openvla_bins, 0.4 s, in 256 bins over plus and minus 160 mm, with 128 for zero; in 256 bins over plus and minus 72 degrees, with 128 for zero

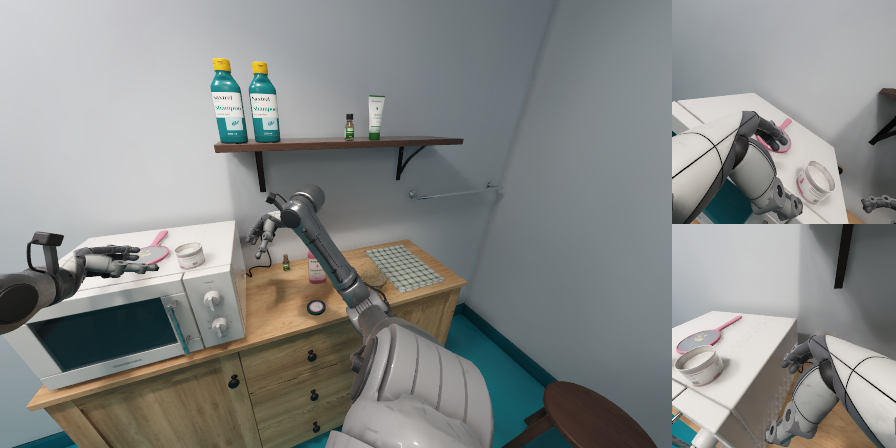R -245 67 679, -55 84 4, -45 -33 83, 84, tips 10 1 134, 26 101 136, 7 101 135, -11 43 71. L -445 81 515, 45 9 89, 86 21 -46, 78, tips 11 -4 134, 26 -98 135, 6 -98 135, -11 -43 71. Camera 1425, 0 -91 -41

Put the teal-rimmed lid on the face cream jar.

173 172 160 137 147 115 208 128 128 128 128 128 128 128 128 128 128 128 128 138 130 147 128 128 128 191 128 128 128 128 128 128 128 128 128 128 128 128
